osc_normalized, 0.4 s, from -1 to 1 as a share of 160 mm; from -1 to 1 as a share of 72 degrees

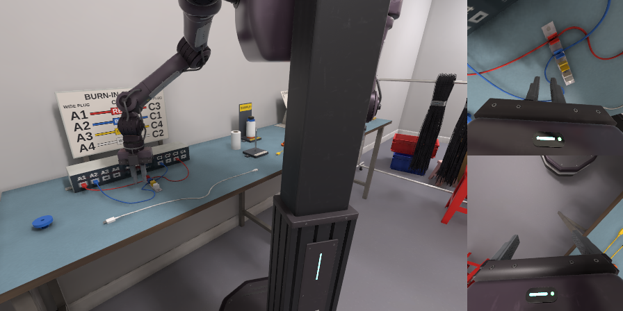R 349 -423 895, 0 0 -100, 42 91 0, 110. L 297 474 828, -1 0 -100, -3 -100 0, 21. Base. Camera -533 278 1230, 91 -18 -37, -20 -98 -1

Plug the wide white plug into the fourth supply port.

[0.000, -0.002, -0.001, 0.000, 0.000, 0.000, -1.00, -0.369, 0.125, 0.140, -0.001, -0.004, -0.257, 0.47, 0.000, 0.000, 0.000]
